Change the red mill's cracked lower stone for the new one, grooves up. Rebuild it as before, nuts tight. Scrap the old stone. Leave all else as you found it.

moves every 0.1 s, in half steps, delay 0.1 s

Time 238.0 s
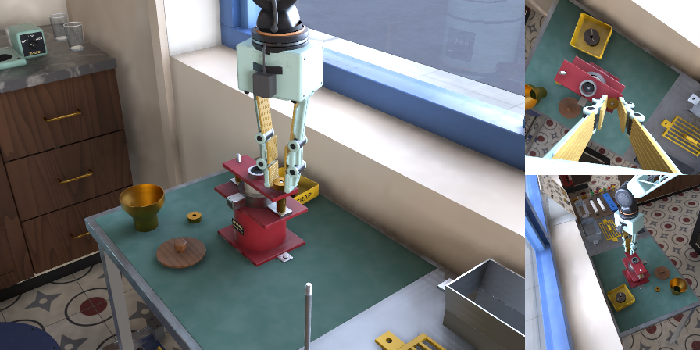C529 R507623469500600500581500442027e414470493

R500500500500580500500
R500500500500582500500
R500500500500582500500
R500500500500580500512
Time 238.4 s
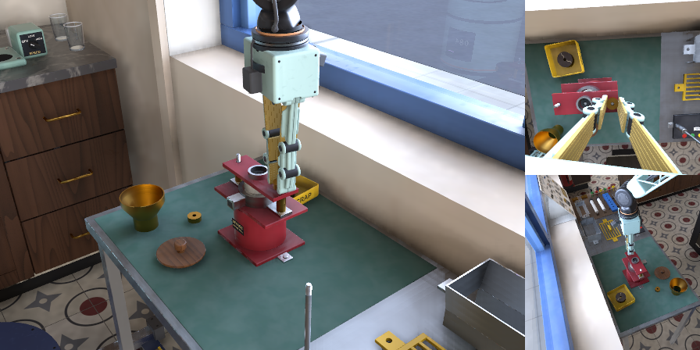C529 R507623468500600500534500406027e414470493

R500500500500560500500
R500500500500532500500
R500500500500512500500
hold
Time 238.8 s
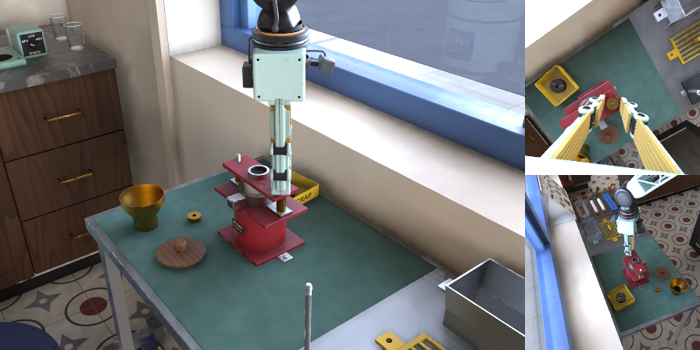C529 R507623468500600500491500400039e414470493

hold
hold
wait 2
R500500500500466500500
R500500500500432500500
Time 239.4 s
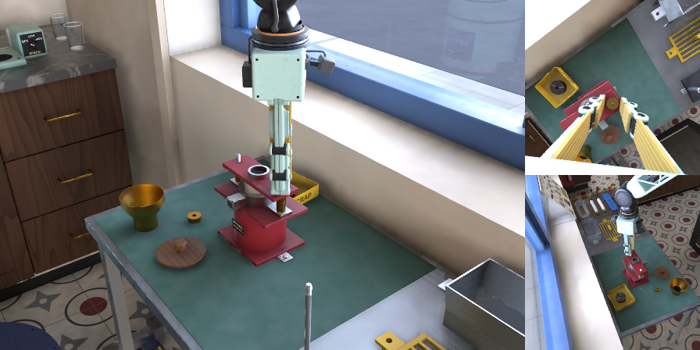C529 R507623468500600500490500401039e414470493

R500500500500420500500
R500502500500420500500
R500500500500418500500
R498500499500418500500
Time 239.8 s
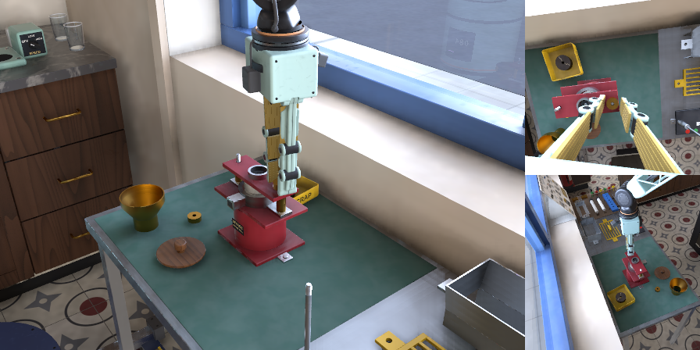C529 R507623468500600500542500409039e414470493

R498500499500418500500
R500500500500420500500
R500500500500420500500
R500500500500420500500
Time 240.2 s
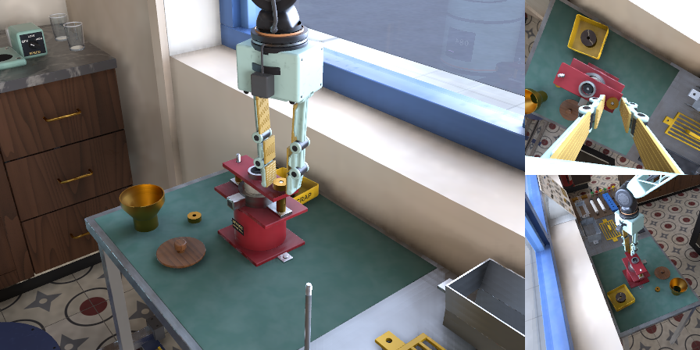C529 R507623468500600500587500450039e414469493

R500500500500420500500
R500500500499418502500
R500500500499418502500
R500500500500420500500
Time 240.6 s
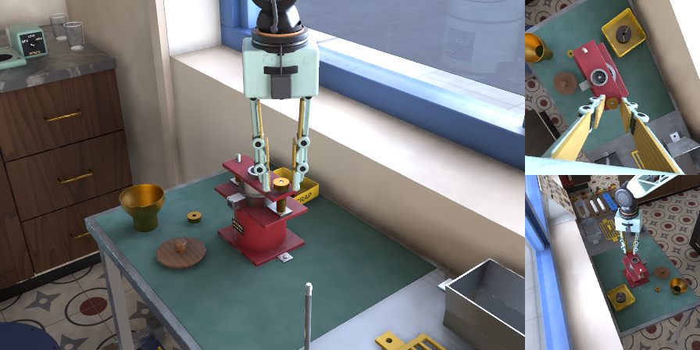C529 R507623468500600500600500508039e414470493

R500500500500420500500
R500500500500420500500
R502500501500418500500
R500500500500418500500
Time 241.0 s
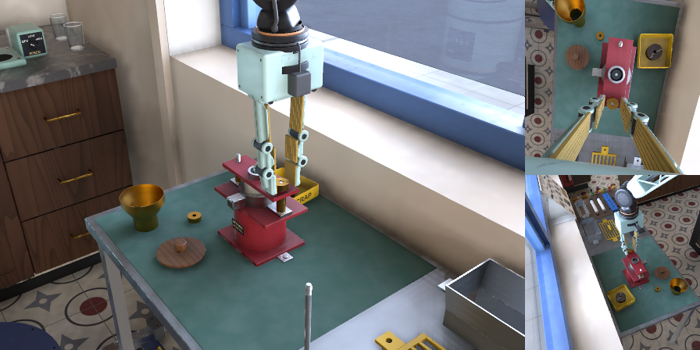C529 R507623468500600500578500563039e414470493

R500500500500420500500
R500500500500420500500
R500500500500420500500
R500500500500418500500
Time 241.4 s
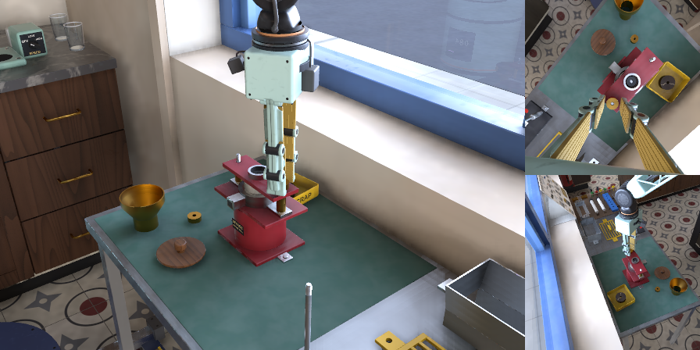C529 R507623468500600500528500596039e414470493

R500500500500418500500
R500500500500420500500
R500500500500420500500
R500500500500418500500
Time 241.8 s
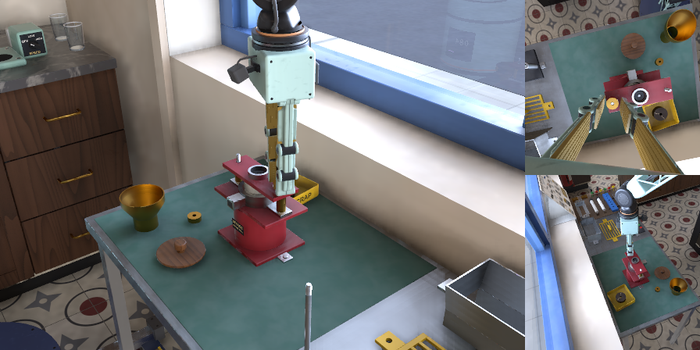C529 R507623469500600500468500595039e414470493

R500500500500418500500
R500500500500420500500
R500500500500420500500
R500500500500420500500
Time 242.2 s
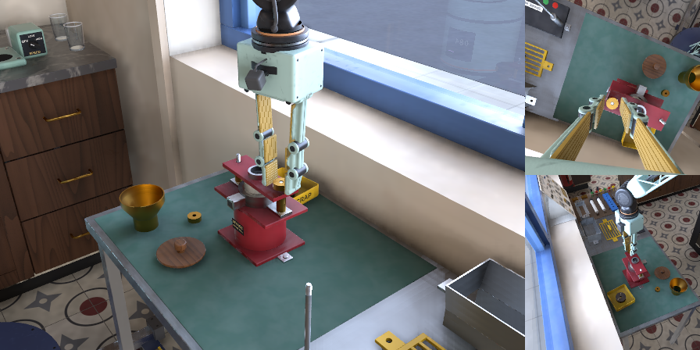C529 R507623468500600500420500560039e414470493

R500498500500428500461
R501500498500452500500
R500502500500486500500
R500500500500532500500
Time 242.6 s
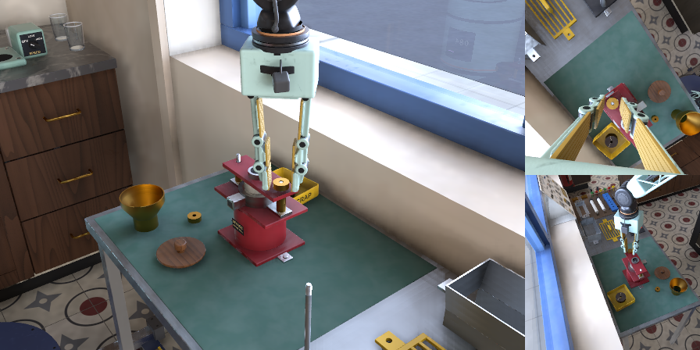C529 R507623468500600500401500514039e414470493

R500500500500566500500
R500500500500580500500
R500500500500582500500
R500500500500582500500
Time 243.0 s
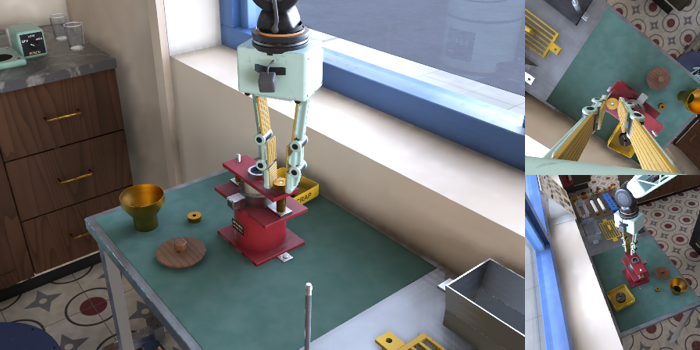C529 R507623468500600500413500550028e414470493

R500500500500582500500
R500500500500582500500
R500500500500580500500
R500500500500580500500
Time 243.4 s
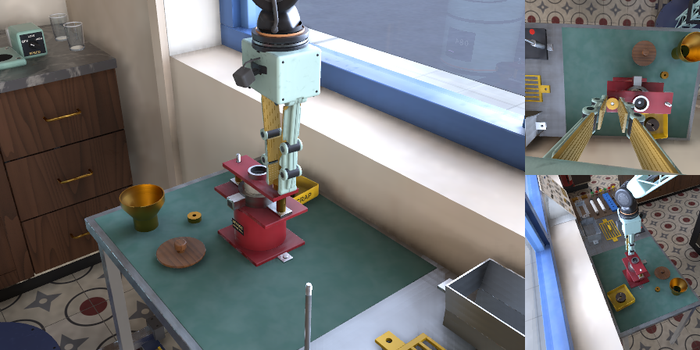C529 R507623468500600500458500591028e414470493

R500500500500582500500
R500500500500582500500
R500500500500580500500
R500500500500582500500
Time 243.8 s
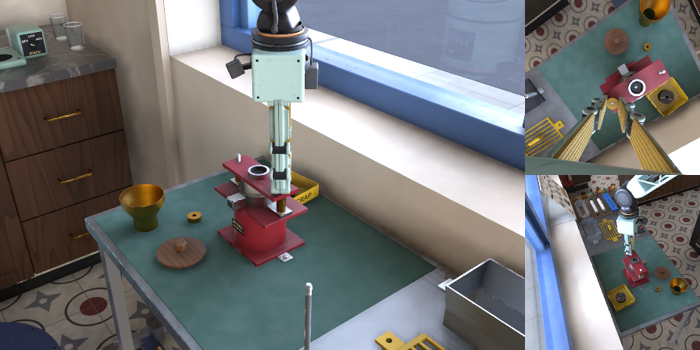C529 R507623468500600500517500599028e414470493

R500500500500582500500
R500500500500582500500
R500500500500580500500
R500500500500580500500
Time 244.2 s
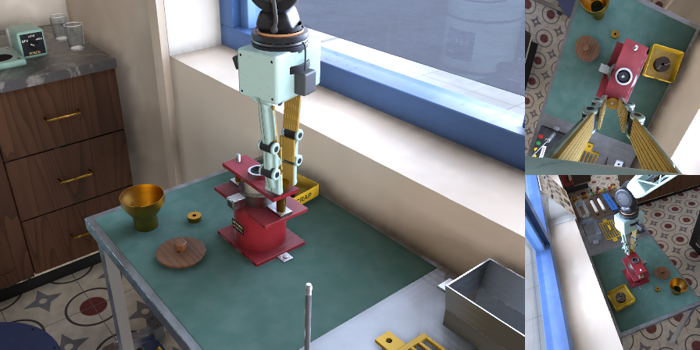C529 R507623468500600500570500571028e414470493

R500500500500580500500
R500500500500580500500
R500500500500582500500
R500500500500582500500
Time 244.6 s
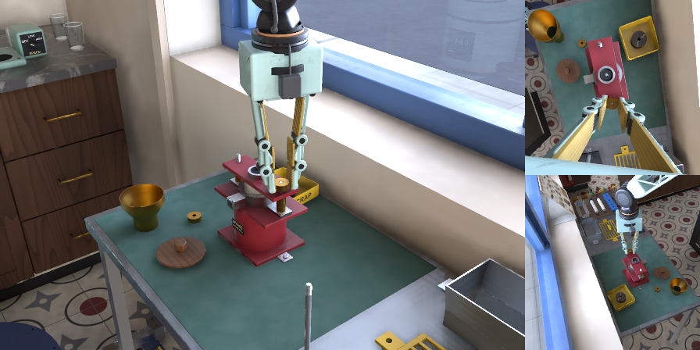C529 R507623468500600500598500520028e414470493

R500500500500582500500
R500500500500582500500
R500500500500580500500
R500500500500580500500
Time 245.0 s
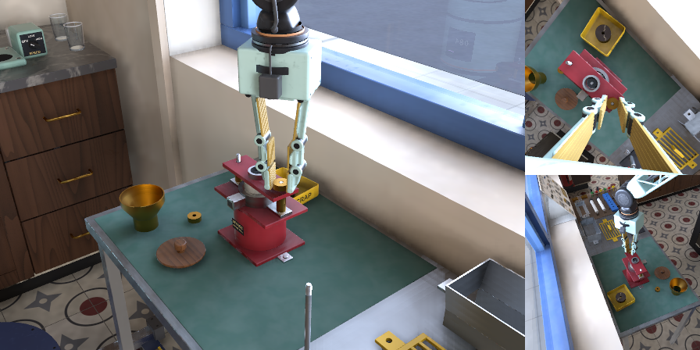C529 R507623468500600500591500459028e414470493

R500500500500582500500
R500500500500582500500
R500500500500580500500
R500500500500580500500
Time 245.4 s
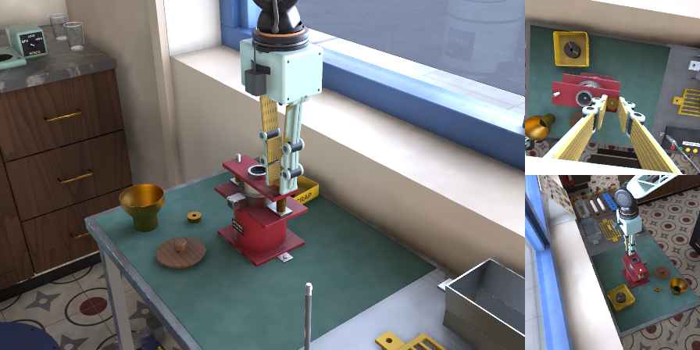C529 R507623468500600500552500415028e414470493

R500500500500582500500
R500500500500568500511
R500500500500542500500
R500500500500520500500
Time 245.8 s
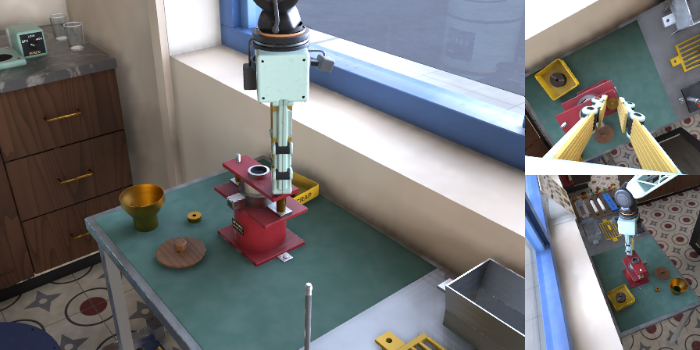C529 R507623468500600500498500400028e414470493

hold
hold
hold
hold
R500500500500466500500
